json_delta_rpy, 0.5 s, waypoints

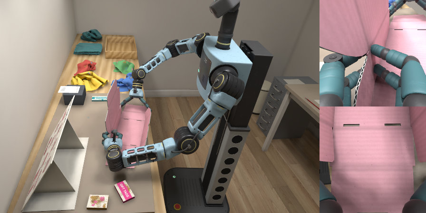R 440 -132 824, 6 60 -80, 99 -11 0, 112, tips 18 -94 113, 19 94 113, -19 94 113, -19 -94 113. L 541 131 860, 19 -96 -22, -98 -17 -14, 0, tips 19 3 124, 19 -9 129, -19 -5 127, -19 8 126. Base. Camera 403 1037 1669, -8 -82 -57, -100 4 8

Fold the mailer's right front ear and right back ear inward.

{"right": {"position": {"x": -1.3, "y": 0.1, "z": 6.7}, "rotation": {"roll": -1.8, "pitch": 0.3, "yaw": -0.3}, "thumb": {"thumb_x": 0.2, "thumb_y": 7.4, "thumb_z": 6.0}, "index": {"index_x": 0.0, "index_y": -9.0, "index_z": 6.7}, "middle": {"middle_x": 0.0, "middle_y": -8.4, "middle_z": 6.6}, "ring": {"ring_x": 0.0, "ring_y": 8.4, "ring_z": 6.7}}, "left": {"position": {"x": -0.3, "y": -2.4, "z": -10.0}, "rotation": {"roll": -0.2, "pitch": 0.4, "yaw": -0.1}, "thumb": {"thumb_x": -0.8, "thumb_y": -12.7, "thumb_z": -7.8}, "index": {"index_x": 0.0, "index_y": 32.3, "index_z": -24.3}, "middle": {"middle_x": 0.0, "middle_y": 29.0, "middle_z": -22.0}, "ring": {"ring_x": 0.0, "ring_y": -30.2, "ring_z": -20.5}}, "base": {"forward": 0.0, "left": 0.1, "turn_left": 0.0}}
